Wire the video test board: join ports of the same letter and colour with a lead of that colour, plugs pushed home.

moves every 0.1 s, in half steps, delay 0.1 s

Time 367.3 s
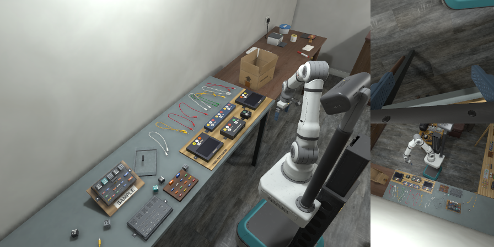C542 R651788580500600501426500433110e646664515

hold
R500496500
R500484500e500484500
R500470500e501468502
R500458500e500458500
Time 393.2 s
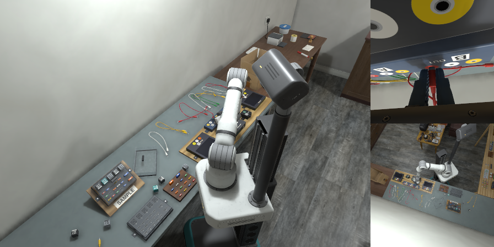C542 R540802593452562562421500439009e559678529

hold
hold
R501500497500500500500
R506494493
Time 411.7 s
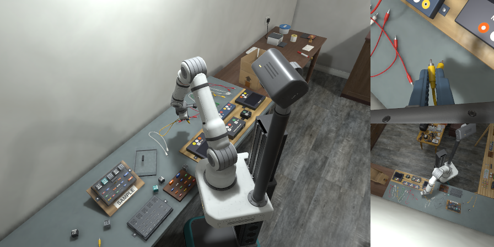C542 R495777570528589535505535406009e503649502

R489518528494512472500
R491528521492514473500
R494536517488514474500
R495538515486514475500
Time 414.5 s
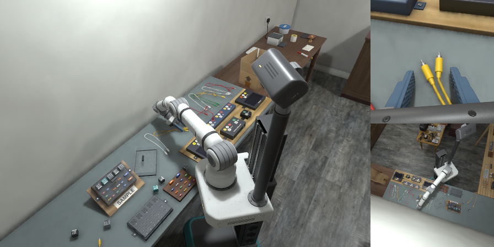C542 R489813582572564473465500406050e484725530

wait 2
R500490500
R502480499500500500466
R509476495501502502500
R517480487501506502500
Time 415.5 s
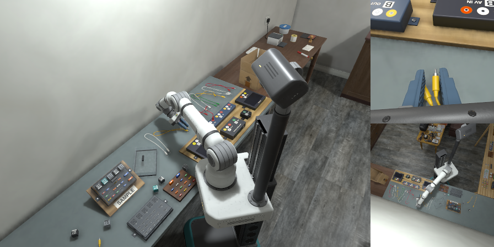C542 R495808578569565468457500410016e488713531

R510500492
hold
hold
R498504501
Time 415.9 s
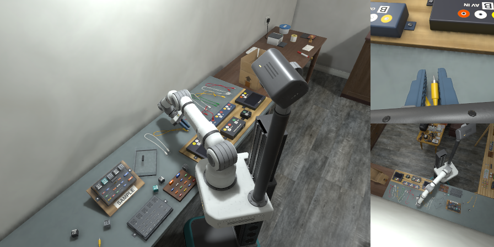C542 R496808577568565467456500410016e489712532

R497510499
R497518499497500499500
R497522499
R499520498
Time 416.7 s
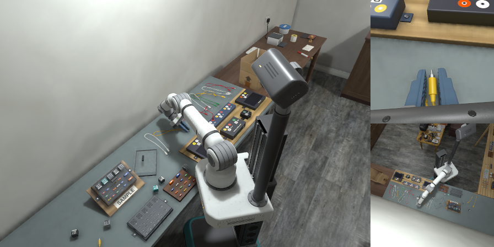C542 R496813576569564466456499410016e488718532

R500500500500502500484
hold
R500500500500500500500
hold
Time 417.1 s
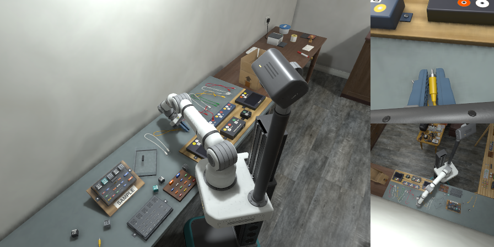C542 R496813576568564465455499411009e488718532

R501498497
R504498494
R507498491
R513498484
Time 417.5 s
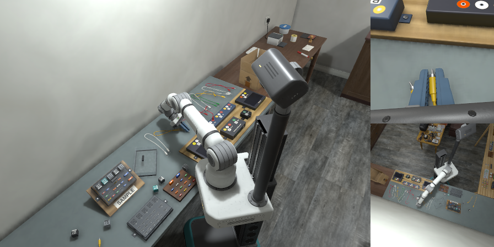C542 R496813575569564466456500410009e488716532

R518498478
R514498480
R510500486500500500512
hold
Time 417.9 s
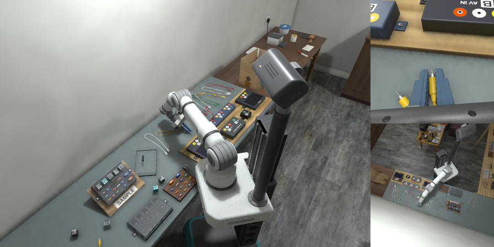C542 R499813571569564466456500410009e489711532

R501500497
hold
R498500501
R493500505
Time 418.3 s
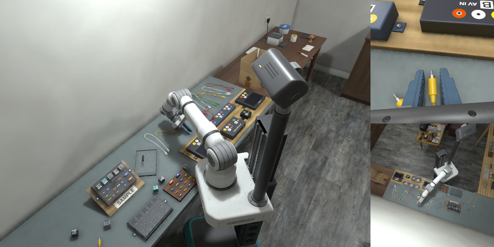C542 R499813571569564466456500410021e489711532

R489500504
R485500506
R486500507
hold
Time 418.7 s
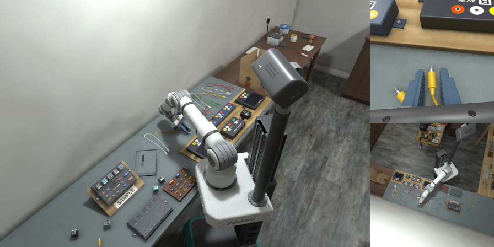C542 R496813572569564466456500410021e488713531

hold
R500500500
hold
R500500500500500500479
hold
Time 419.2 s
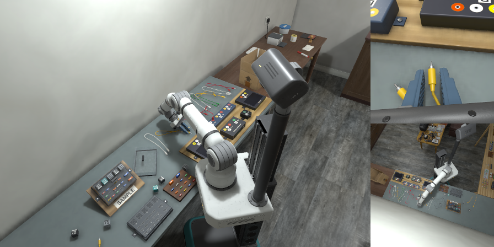C542 R496813573569564466456499410021e488714531

hold
hold
hold
hold
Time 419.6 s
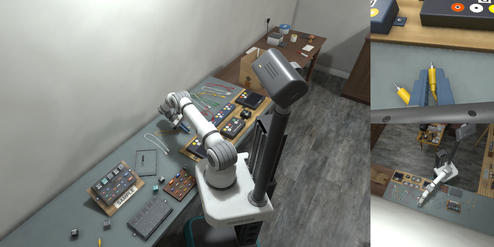C542 R496813573569564466456500410009e488714531

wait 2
R500492500
R500480500
R502462499503496501500
R501446497505492502500
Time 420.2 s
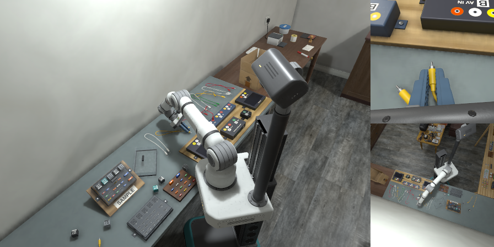C542 R496810573569564466456500410009e488712531

R502434493510486505500
R503430490515480507500
R503428490519478510500
R505430490519476512500
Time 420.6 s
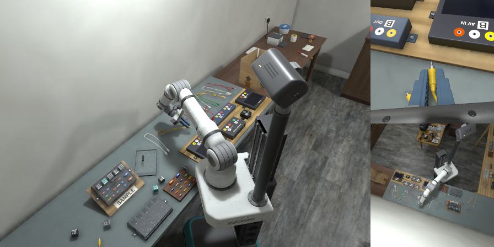C542 R497795571569571484469508405009e488687524

R505432490520476514500
R505432490521478516500
R503434490520478518500
R503434490520480520500
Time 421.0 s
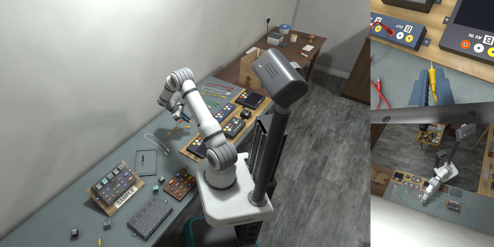C542 R498780569560579507484520403009e493664512

R503436490520482520500
R503436490518482521500
R503438490519482523500
R503436490520482525500
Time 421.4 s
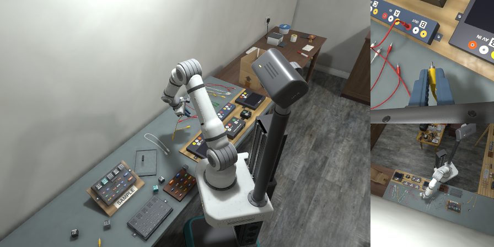C542 R499766567545585527493533406009e502646498

R505436490520484525500
R505438492518484525500
R504442488518484525500
R506448481518486525500
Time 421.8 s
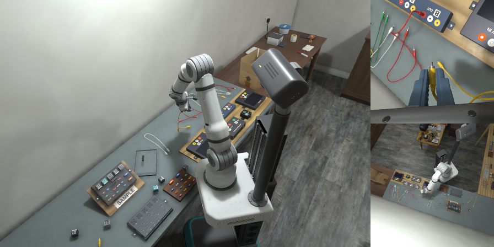C542 R499753564524587544498546411009e514634482

R512462464514486525500
R518482451507484525500
R518508446502484527500
R516532447495486527500
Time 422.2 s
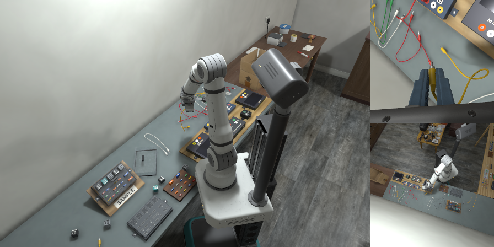C542 R503749555501586551498551414009e524628469

R512558457486488526500
R508574469482490526500
R505580479480492527500
R504578482479496529500
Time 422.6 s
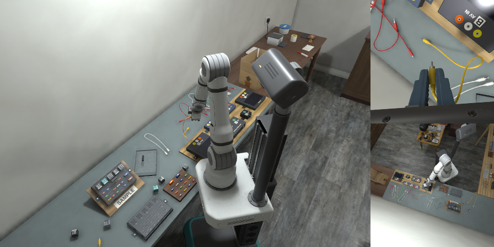C542 R505763547480589541496541409009e526630478

R504574482478498527500
R502568482478498527500
R502566482478500527500
R503562484480500527500
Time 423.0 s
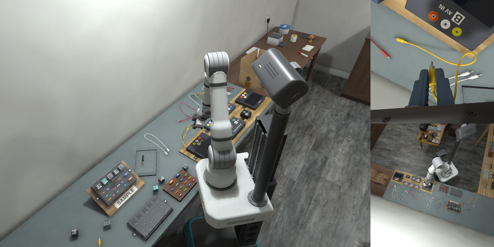C542 R505778544461588526490524403009e530639497

R503560484481502529500
R503556484481502529500
R503552486482502526500
R501544487483502523500
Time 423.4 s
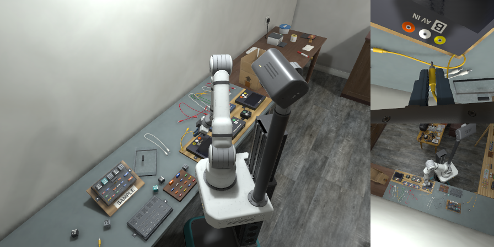C542 R506791540444581514486507401009e538652513

R501532491489502517500
R500520496493502511500
hold
hold
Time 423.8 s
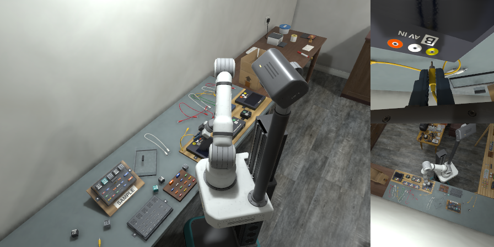C542 R506796539436577510484500401009e542659520

hold
R499502498
R499508498
R497512499
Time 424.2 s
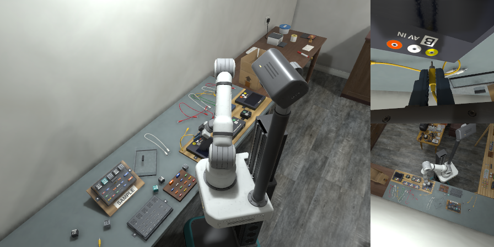C542 R506797539437577510484500401009e542660520

R498510501
R498508501
R500510500
R500510500
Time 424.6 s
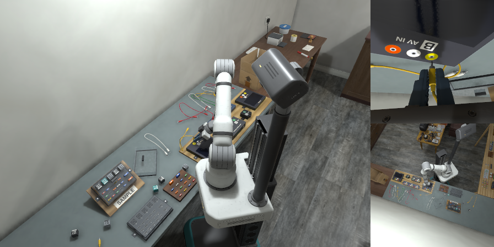C542 R506799539437577510484500401009e541662522

R500510500
R500510500
R500512500
R500516500
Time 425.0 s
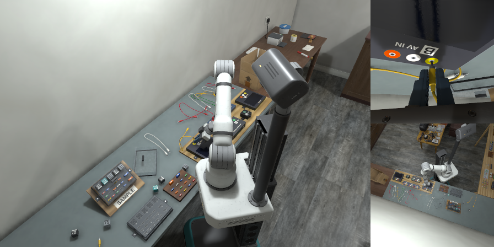C542 R506800539436576510484500401009e542664523

R498520501
R496520501
R496520501
R494524502
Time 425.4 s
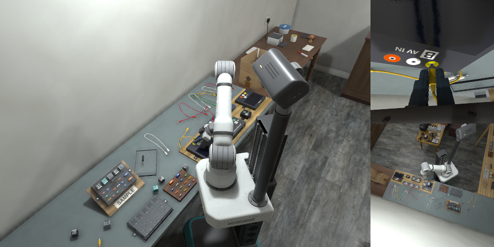C542 R506802539435576510484500401009e543665524

R494528502
R494524502
hold
hold
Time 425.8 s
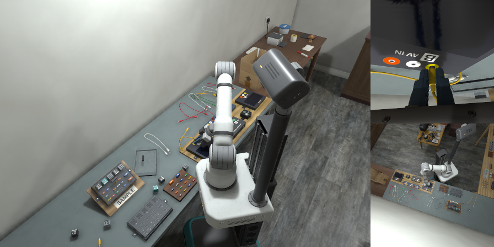C542 R506803539435575510484500401009e543666525

R498512501
R500502500498502494510
R500500500498500494509
R499500498
hold
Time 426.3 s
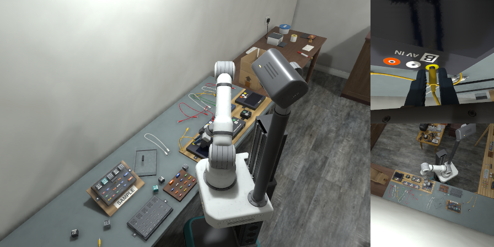C542 R506803539436576510484500401018e542665524

R502498499
R506492500
R513484500
R523470498502500499500
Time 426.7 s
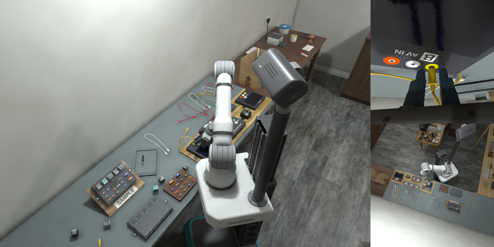C542 R507802538437577510484500401018e543664523

R531458497
R528452500506494493500
R519452506510490488500
R506454511515486484500
